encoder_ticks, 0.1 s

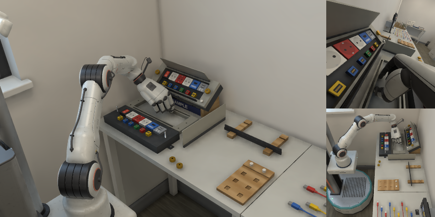R joints -36 46 68 -70 96 117, 708 267 24, 34 -1 -94, -1 -100 0, 16, tips 21 40 176, 22 94 178, 9 61 105, -14 57 93, -30 56 84. Torso joints 385. Base. Camera -303 -835 929, 57 64 -52, 71 -70 -8
1633,2572,2818,1252,3144,3376,16,21,40,176,22,94,178,9,61,105,-14,57,93,-30,56,84,385,0,0,2048

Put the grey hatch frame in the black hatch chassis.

1641,2593,2782,1248,3150,3359,5,23,48,174,23,86,176,9,60,100,-14,57,89,-29,56,80,385,0,0,2048
